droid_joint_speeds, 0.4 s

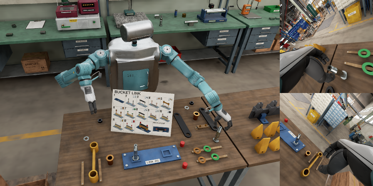R joints 79 58 -40 108 67 -96 33, 521 -318 339, 0 0 -100, 100 8 0, 36, tips 15 21 124, 23 72 125, 7 72 125. L joints 62 39 -35 69 20 -87 61, 625 462 142, 0 0 -100, -60 -80 0, 44, tips 15 -17 124, 24 -77 125, 6 -76 125. Torso joints 306. Base. Camera 1394 -247 1118, -77 17 -62, 20 98 2

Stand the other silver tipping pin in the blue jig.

[0.00, 0.00, 0.00, 0.00, 0.00, 0.00, 0.00, 0.62, 0.000, 0.000, 0.000, 0.000, 0.000, 0.000, 0.000, 0.000, 0.000, -0.14, -0.07, -0.02, -0.15, -0.08, 0.24, 0.07, 0.54, 0.000, 0.000, 0.000, 0.000, 0.000, 0.000, 0.000, 0.000, 0.000, 0.000, 0.000, 0.000, 0.000]
